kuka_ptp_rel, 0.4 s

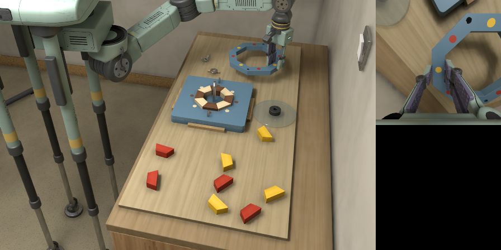R joints -56 105 85 72 78 99 113, 799 196 948, 1 0 -100, -76 65 -1, 27. Torso joints 615. Base. Camera 616 -1156 1771, -8 76 -65, 99 11 0

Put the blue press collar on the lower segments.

PTP_REL {A1 -2.08, A2 4.09, A3 -4.76, A4 12.43, A5 -5.73, A6 1.66, A7 -15.33}
GRIP(0.9)
